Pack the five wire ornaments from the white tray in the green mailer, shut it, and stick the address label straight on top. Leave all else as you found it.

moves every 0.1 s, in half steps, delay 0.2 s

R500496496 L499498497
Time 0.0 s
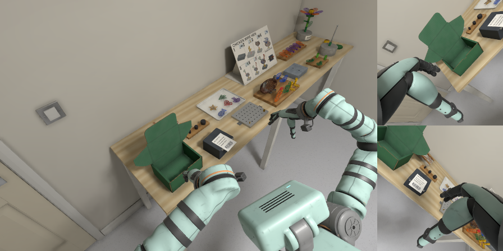C545 R576650387500600500440500580080t513490603i518589604m503590605e649652363 L495649328500600500560500420081t513510603i518411604m503410605e460625256

hold
L499500497501502498500
L499502497500504496500
R499496497 L498506499497504492500e486518511
L497510501498506490500
L495514502497508488500e474534514
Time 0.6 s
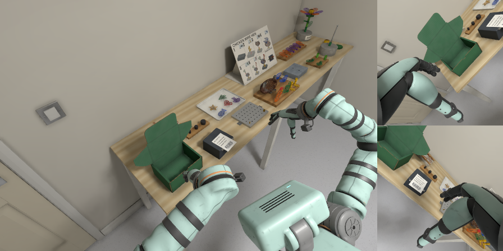C545 R576650387500600500440500580080t513490603i518589604m503590605e649652363 L495650328502600500559499419081t513510603i518411604m503410605e459625256

L491516500496510485500e468542516
L489518499497512483500e465548513
L486520498498512479500e463554509
L481522498499512478500e460562506
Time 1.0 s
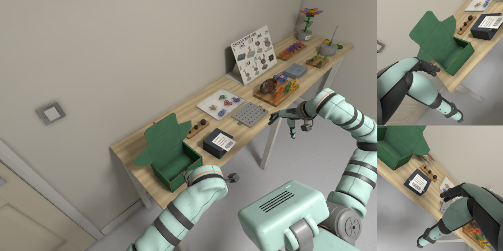C545 R576650387500600500440500580080t513490603i518589604m503590605e649652363 L494653329511599497554491416081t513510603i518411604m503410605e454632259

L475522497500512476500e461568504
L468524494500510476500e459578499
L463526490503508475500e460580490
L456526486504506473500e461580480
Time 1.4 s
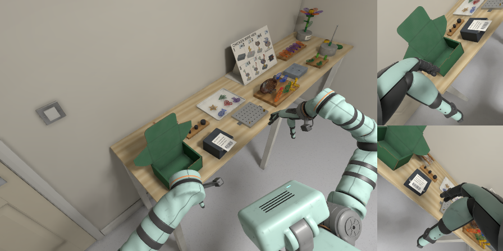C545 R576650387500600500440500580080t513490603i518589604m503590605e649652363 L490658329527596494543483412081t513510603i518411604m503410605e445645260

L449526481505504474500e469582472
L442528478507502475500e470590464
L436528471509500476500e478580452
L433532465509496480500e483580446
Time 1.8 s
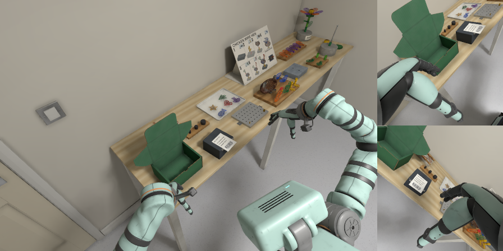C545 R576650387500600500440500580080t513490603i518589604m503590605e649652363 L481664327545589496535478409081t513510603i518411604m503410605e437662255

L429532458510492483500e489576438
L426534450509490486500e496568432
L427532444509488491500e503558427
L431528439509486495500e509546423
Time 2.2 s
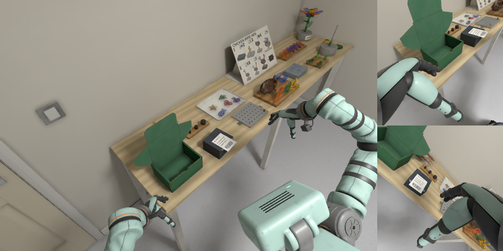C545 R576650387500600500440500580080t513490603i518589604m503590605e649652363 L467671320559581504534480408081t513510603i518411604m503410605e433679242

L435526435507486499500
L442526434504488500500e518526422
L451524435504488502500e521516426
L458520439504490502500e525508428
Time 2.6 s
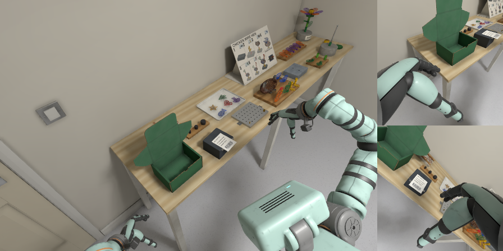C545 R576650386500600500440500580080t513490603i518589604m503590605e649651363 L451677307562577517542485411081t513510603i518411604m503410605e435690223

L465516442504492500500e527502433
L469512444504492500500e528496436
L473510448503492499500e528490440
L475504453502492501500e528482445
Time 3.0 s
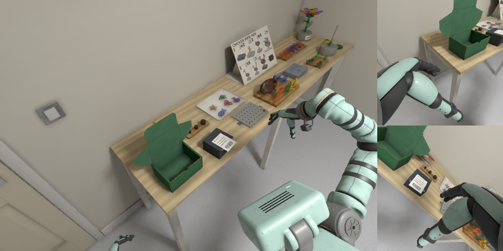C545 R576650387500600500440500580080t513490603i518589604m503590605e649651363 L441682294560576525550489414081t513510603i518411604m503410605e441693207

L478500457503492503500e530474450
Re501496498 L482498459502494505500e527474455
L485494460502494505500e526468459
L487496470501494507500e521474468
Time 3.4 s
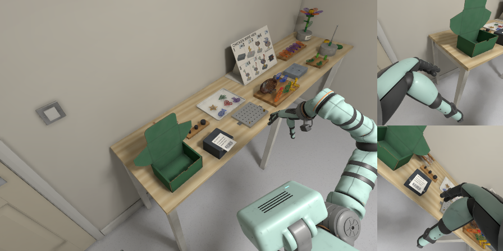C545 R576650387500600500440501580080t513490603i518589604m503590605e649651363 L435684284558575531555492417081t513510603i518411604m503410605e448691194

Re497498501 L489490477501496507500e521468474
L491490476499496506500e520468476
L493490481498498508500e513474486
L496488485498498508500e512472488
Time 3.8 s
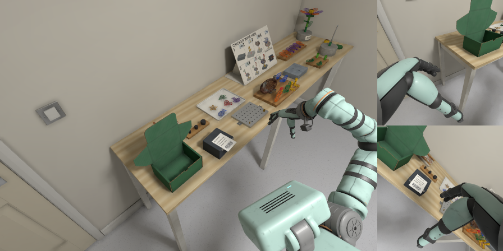C545 R576650386500600500440500580080t513490603i518589604m503590605e649651362 L432683277553578535559496419081t513510603i518411604m503410605e454684186

L497490488499498506500e511474490
L498490490500500504500e510474492
L497492492500500504500e507482494
Le503488499
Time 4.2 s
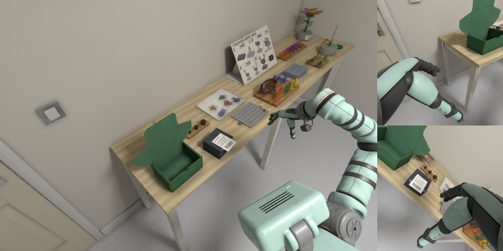C545 R576650386500600500440500580080t513490603i518589604m503590605e649651363 L430682273548581535561499420081t513510603i518411604m503410605e457679183

L499494497
hold
L503496499
hold
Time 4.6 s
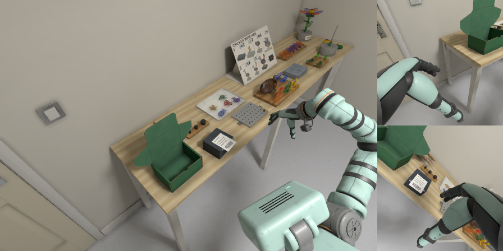C545 R576650387500600500440500580080t513490603i518589604m503590605e649651363 L429681272546582535561500420081t513510603i518411604m503410605e458676182

hold
hold
hold
L503496499
L503494497
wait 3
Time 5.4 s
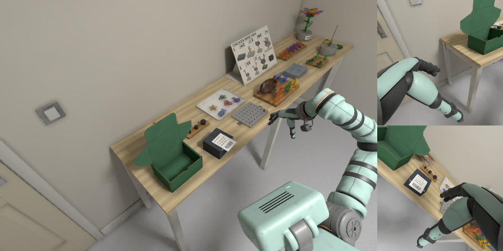C545 R576650387500600500440500580080t513490603i518589604m503590605e649651363 L429680272546582535561500420081t513510603i518411604m503410605e458676182

B502499500
B508494502
B518486504
L503496508499500502500 B528479506
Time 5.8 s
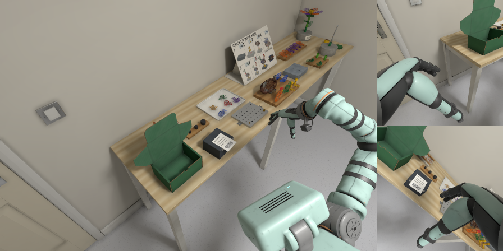C545 R576650387500600500440500580080t513490603i518589604m503590605e649651363 L429680272546582535561500420081t513510603i518411604m503410605e458676182

L504496511 B536473507
B543468508
B548465509
B550463510
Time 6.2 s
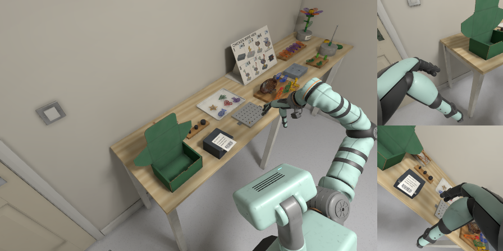C545 R573650404500600500438501579080t513490603i518589604m503590605e647651378 L429680287545582536562500422081t513510603i518411604m503410605e459676194

B550463510
B548464509
B543467508
B538471508
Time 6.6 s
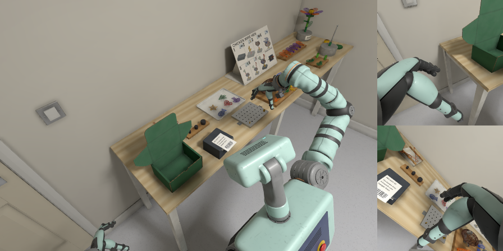C545 R568650431500600500436500577080t513490603i518589604m503590605e642651407 L427680310544582537564500424081t513510603i518411604m503410605e461676217

B531477506
B521485504
B511492502
hold
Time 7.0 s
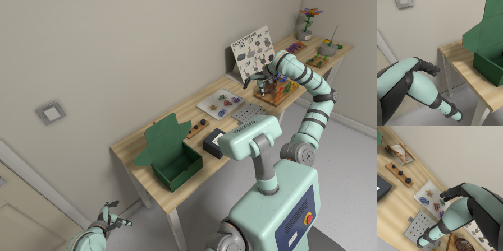C545 R564651451500600499434501575080t513490603i518589604m503590605e639651430 L426680327543582538566500425081t513510603i518411604m503410605e461677236

hold
hold
hold
hold
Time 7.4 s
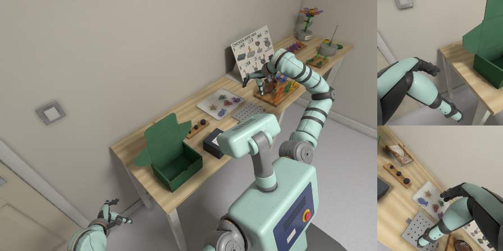C545 R564650451500600500434500575080t513490603i518589604m503590605e638651434 L426680327543582538566500425081t513510603i518411604m503410605e461677239

hold
hold
hold
E507500
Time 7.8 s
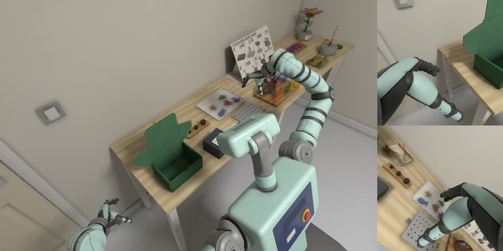C545 R563650452500600500434500575080t513490603i518589604m503590605e638651434 L425680328543582538566500425081t513510603i518411604m503410605e461676239

E525498
E543497
E548497
E534498
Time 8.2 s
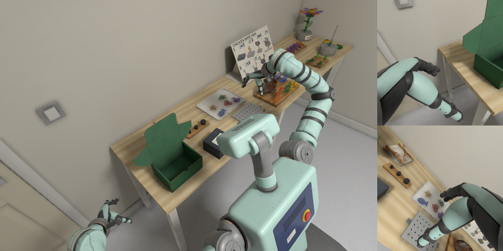C545 R563650452500600500434500575080t513490603i518589604m503590605e638651434 L425680327543582538566500425081t513510603i518411604m503410605e461676239

hold
hold
hold
hold
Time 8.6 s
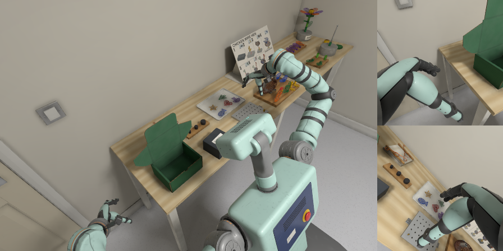C545 R563650452500600500434500575080t513490603i518589604m503590605e638651434 L425680327543582538566500425081t513510603i518411604m503410605e461676239

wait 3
Ri499500500m500493500
Ri497500500m500474495
Ri496500500m501455478
Ri496500500m502457461
Rm501474464
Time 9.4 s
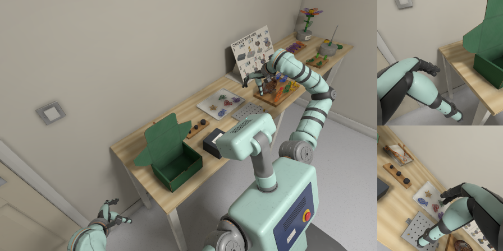C545 R563650452500600500434500575078t513490603i516589604m504572603e638651434 L425680327543582538566500425081t513510603i518411604m503410605e461676239

Rm500492482
Rm501498492
hold
hold
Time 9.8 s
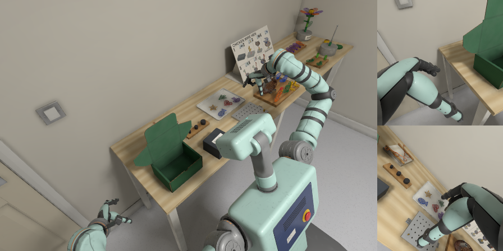C545 R563650452500600500434500575060t513490603i513588604m505537566e638651434 L425680327543582538566500425081t513510603i518411604m503410605e461676239

Rm500500499 Li499500500m500507500
Li497500500m500525495
Li496500500m501545478
Li496500500m502543461
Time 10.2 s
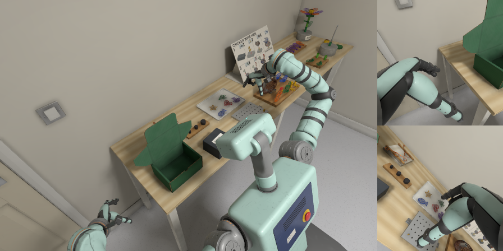C545 R563650452500600500434500575060t513489603i513588604m505536563e638651434 L425680327543582538566500425081t513510603i517411604m503415605e461676239

Li498500500m500526464
Lm500508482
Lm501502492
hold
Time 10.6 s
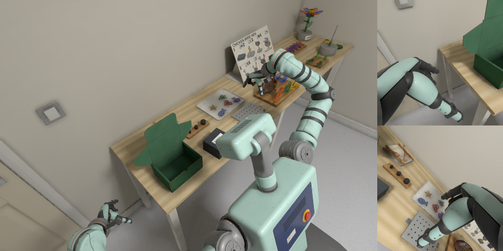C545 R563650452500600500434500575060t513489603i513588604m505537563e638651434 L425680327543582538566500425061t513510603i513412604m505462567e461676239

R499502504t500503501i500497501
R487518521500498500500t500508501i500492498
R475534539500496500500t500511497i500488493
R463548555500494500500t500511492i500488488
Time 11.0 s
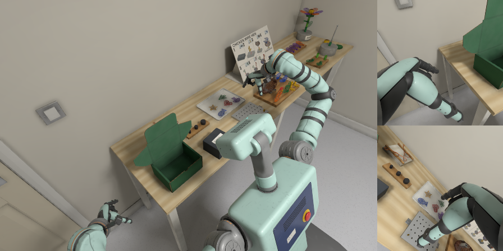C545 R563651453500600500434500575058t513491604i513586605m505537563e638651434 L425680327543582538566500425061t513511603i513411604m505463563e461676239

R456558567502492501500t500511487i500491488
R453562570502492501500t500509489i500497494
R453562570502492501500t500505493i500498497
R453562570502492501500t500503500i500498500
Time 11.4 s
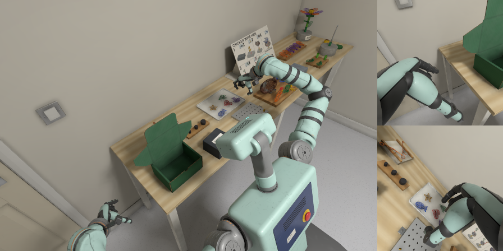C545 R554663466501600499430501572034t513506595i513570593m505537563e635652436 L425680327543582538566500425061t513511603i513411604m505463563e461676239

R453562570502492501500t500508500i501490497m500500498
R453562570502494501500t500501500i500499500m500500499
R453562570502494501500i500502500m500500501
R453562570503492503500t500497499m500500501
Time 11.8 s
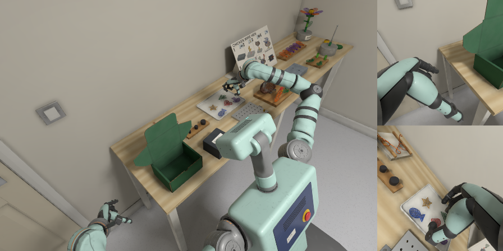C545 R543677482501600499426501567025t513513592i513564591m505537562e628653441 L425680327543582538566500425061t513511603i513411604m505463563e461676239

R453562570503492503500
R453562570502494501500
R454558566502494501500
R462548554502494501500
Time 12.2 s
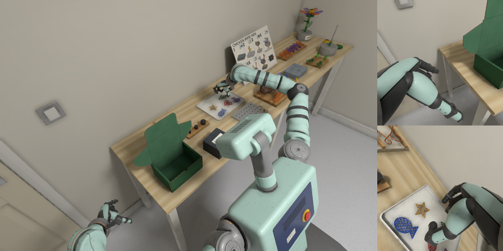C545 R532691498501600499422501563029t513511591i513568592m505537562e616656447 L425680327543582538566500425061t513511603i513411604m505463563e461676239

R473534540502496501500
R487516521
hold
R503498497502500501500
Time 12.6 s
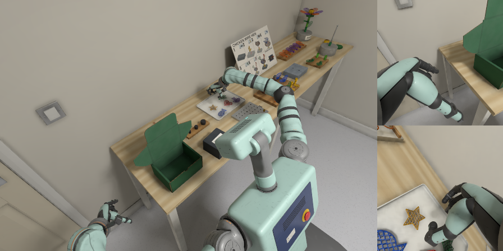C545 R525701509501600499420501560029t513511591i513568592m505537562e603661452 L425680328543582538566500425061t513511603i513411604m505463563e461677239

hold
hold
hold
hold
R504494498
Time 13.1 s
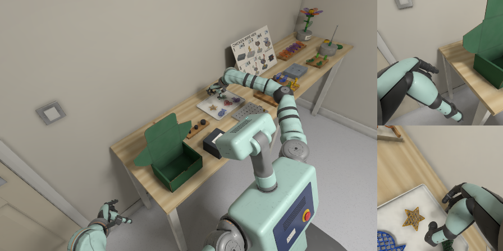C545 R525702509500600500420500560029t513511591i513568592m505537562e603662452 L425680327543582538566500425061t513511603i513411604m505463563e461676239

R504492498
hold
hold
R501500498
R501520498
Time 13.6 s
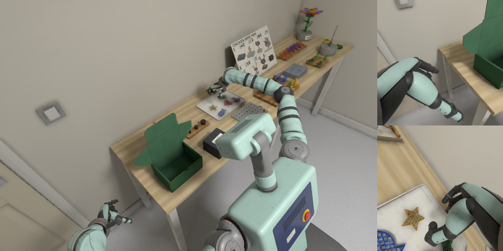C545 R525701509500600500420500560029t513511591i513568592m505537562e603662452 L425680327543582538566500425061t513511603i513411604m505463563e461676239

R501542498
R500562500e496520505
R500574500e496524505
R502564501e493522505
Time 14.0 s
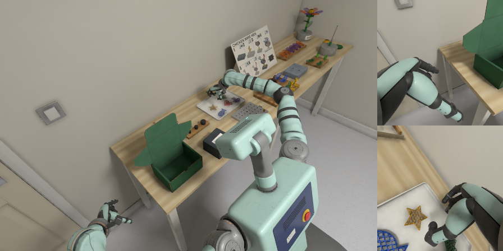C545 R525706509500600500420500560029t513511591i513568592m505537562e603663452 L425680327543582538566500425061t513511603i513411604m505463563e461676239

R503546500e493522505
R503530497e495516503
R503520497
R501510498
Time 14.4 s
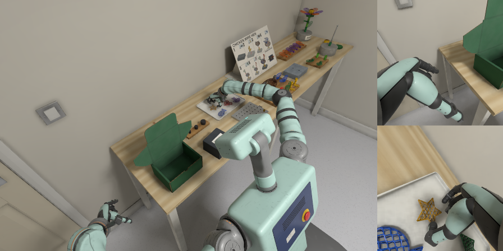C545 R524720510500600500420500560029t513511591i513568592m505537562e603668453 L425680328543582538566500425061t513511603i513411604m505463563e461677239

hold
Rt499500500
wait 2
R501500498
R501504498
hold
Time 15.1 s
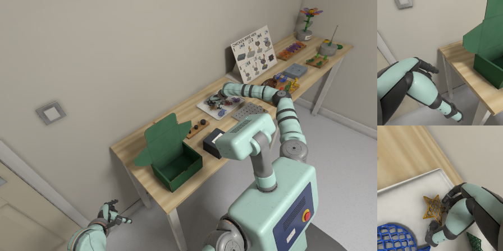C545 R525723509500600500420500560029t512511591i513568591m505537562e603669453 L425680327543582538566500425061t513511603i513411604m505463563e461677239

Ri499501500
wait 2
R503502500t502506499i501495500
R503500500
R503498500
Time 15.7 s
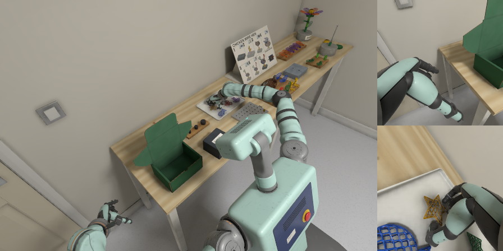C545 R524723509500600500420500560029t512511591i513568591m505537562e603669453 L425680327543582538566500425061t513511603i513411604m505463563e461677239

Ri500495500
Rt500501501i500496501
Ri500496501
Rt499496501i500496501
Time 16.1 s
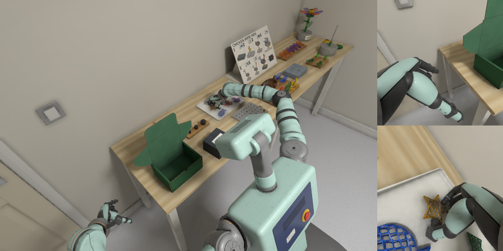C545 R525724509500600500420500560020t514517590i514562591m505537562e603669453 L425680327543582538566500425061t513511603i513411604m505463563e461677239

Ri501495500
Rt500496500i501495500
Ri501495500
Ri500495500
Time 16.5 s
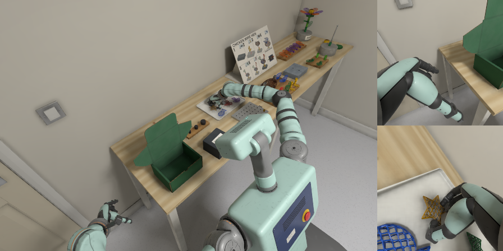C545 R525723509500600500420500560020t513514591i514557592m505537562e603669453 L425680327543582538566500425061t513511603i513411604m505463563e461677239

R501498498i500495500
Rt500503499i500499499
Rt500506499i500498499m500500498
Rm500500497
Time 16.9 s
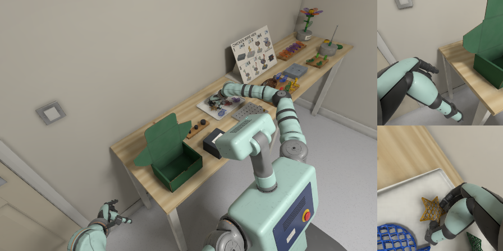C545 R525723509500600500420500560020t513512591i515553592m505537562e603669453 L425680327543582538566500425061t513511603i513411604m505463563e461677239

Ri500496498
Ri501496498m500500497
Rm500500497
R501496498
R501480498m500500497
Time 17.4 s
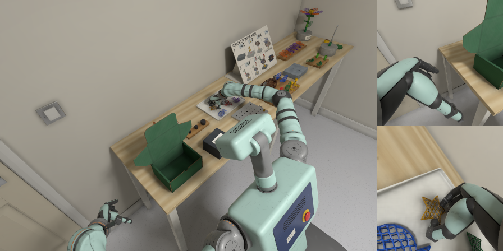C545 R525723509500600500420500560016t513516591i515554591m505537559e603669453 L425680327543582538566500425061t513511603i513411604m505463563e461677239

R503460500
R503434500
R501414496t500501499m500501499
R499402486500498500500i500496499
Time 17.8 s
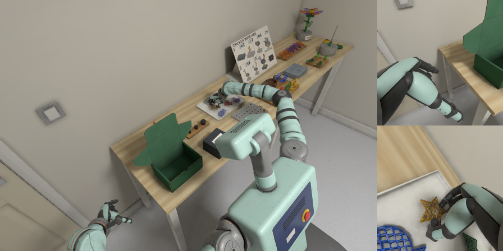C545 R525719509500600500420500560016t513517591i515554591m505537556e603668453 L425680328543582538566500425061t513511603i513411604m505463563e461677239

R498402472
R494420445500496500500e509460487
R488444419500494500500e519468487
R485466403500494500500e523478488
